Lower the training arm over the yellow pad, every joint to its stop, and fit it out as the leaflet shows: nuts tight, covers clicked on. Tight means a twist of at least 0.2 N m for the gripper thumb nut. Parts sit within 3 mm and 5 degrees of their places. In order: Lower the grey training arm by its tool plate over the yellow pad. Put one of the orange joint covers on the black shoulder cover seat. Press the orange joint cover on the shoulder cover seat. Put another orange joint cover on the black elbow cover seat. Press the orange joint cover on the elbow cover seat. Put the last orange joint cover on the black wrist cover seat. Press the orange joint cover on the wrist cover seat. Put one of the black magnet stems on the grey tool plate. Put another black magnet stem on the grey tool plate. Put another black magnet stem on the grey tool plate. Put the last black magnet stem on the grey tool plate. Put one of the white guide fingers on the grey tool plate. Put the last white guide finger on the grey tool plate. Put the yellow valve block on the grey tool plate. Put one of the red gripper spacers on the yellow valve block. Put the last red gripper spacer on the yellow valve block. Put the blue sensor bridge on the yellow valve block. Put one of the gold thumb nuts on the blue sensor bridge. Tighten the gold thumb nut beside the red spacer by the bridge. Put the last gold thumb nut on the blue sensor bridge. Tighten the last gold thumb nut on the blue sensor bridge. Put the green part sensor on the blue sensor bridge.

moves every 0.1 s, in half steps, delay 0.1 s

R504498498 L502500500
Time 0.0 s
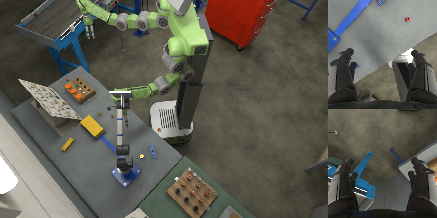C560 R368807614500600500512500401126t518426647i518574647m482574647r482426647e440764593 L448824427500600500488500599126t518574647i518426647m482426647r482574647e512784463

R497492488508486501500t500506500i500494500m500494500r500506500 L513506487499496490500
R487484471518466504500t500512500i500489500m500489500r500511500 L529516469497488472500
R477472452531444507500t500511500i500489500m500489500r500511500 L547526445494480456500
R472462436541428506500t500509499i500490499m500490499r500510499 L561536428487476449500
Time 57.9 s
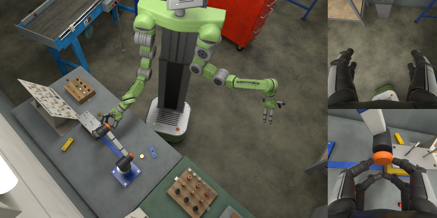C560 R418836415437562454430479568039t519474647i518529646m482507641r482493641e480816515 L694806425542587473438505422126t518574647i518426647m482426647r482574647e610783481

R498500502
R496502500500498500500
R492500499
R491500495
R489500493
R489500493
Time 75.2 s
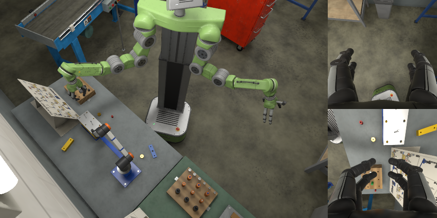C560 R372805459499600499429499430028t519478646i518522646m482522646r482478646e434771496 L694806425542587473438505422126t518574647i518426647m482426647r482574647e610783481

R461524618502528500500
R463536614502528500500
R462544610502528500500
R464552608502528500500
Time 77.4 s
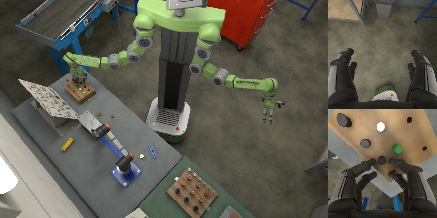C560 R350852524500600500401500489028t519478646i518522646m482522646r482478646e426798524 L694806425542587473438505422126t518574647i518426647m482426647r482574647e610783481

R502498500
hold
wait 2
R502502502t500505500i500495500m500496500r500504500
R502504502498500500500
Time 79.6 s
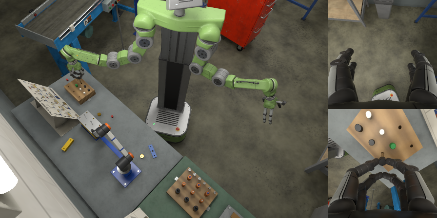C560 R351835523499600499401499489011t519487646i518514646m482506643r482495643e425794524 L694806425542587473438505422126t518574647i518426647m482426647r482574647e610783481

R533440441500496498500
R543446420500496498500
R551454403500494498500
R556464394500492498500
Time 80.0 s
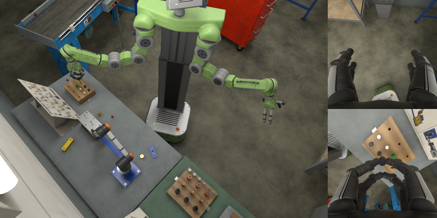C560 R358822509499600499401499485011t519487646i518514646m482506643r482495643e429789519 L694806425542587473438505422126t518574647i518426647m482426647r482574647e610783481

R560472392500494498500
R560476390500494498500
R558480390500494498500
R558484390500494498500
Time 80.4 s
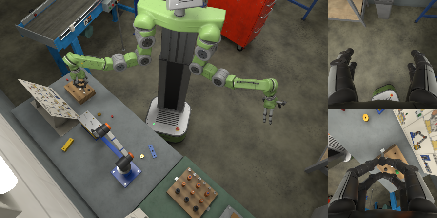C560 R369817488499600500402499481011t519487646i518514646m482506643r482495643e437783510 L694806425542587473438505422126t518574647i518426647m482426647r482574647e610783481

R560486390500492498500
R560486390498492498500
R558486390498494498500
R558486392498494500500
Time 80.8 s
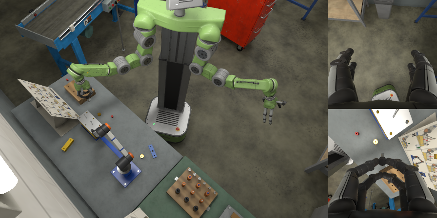C560 R383814460500600500403500475011t519487646i518514646m482506643r482495643e443779501 L694806425542587473438505422126t518574647i518426647m482426647r482574647e610783481

R558486392498494500500
R556486392498494498500
R556492394498494498500
R553502401498494500500
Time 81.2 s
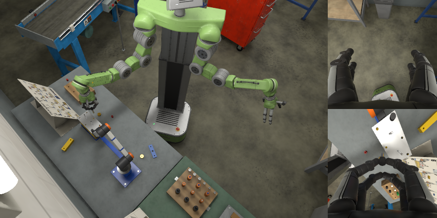C560 R395811436500600501404500471011t519487646i518514646m482506643r482495643e445776489 L694806425542587473438505422126t518574647i518426647m482426647r482574647e610783481

R539518426498494500500
R524528456
R510526483
R502514498
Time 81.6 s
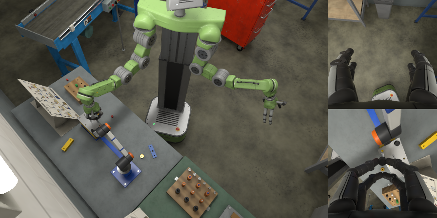C560 R403816422500600501405500468011t519487646i518514646m482506643r482495643e447779479 L694806425542587473438505422126t518574647i518426647m482426647r482574647e610783481

R498506504
hold
hold
hold
hold
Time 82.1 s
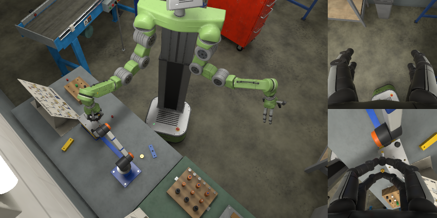C560 R403817422500600500405500468011t519487646i518514646m482506643r482495643e447781479 L694806425542587473438505422126t518574647i518426647m482426647r482574647e610783481

hold
R498498504
hold
hold
hold
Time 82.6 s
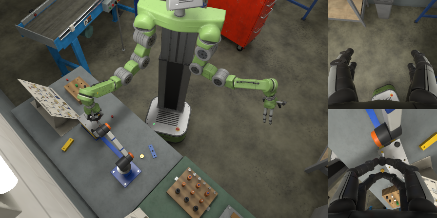C560 R403817422500600500405500468011t519487646i518514646m482506643r482495643e447781479 L694806425542587473438505422126t518574647i518426647m482426647r482574647e610783481

R500512504
R500524504502500498500e502510500
R500528504e502510500
R500524504e502510502
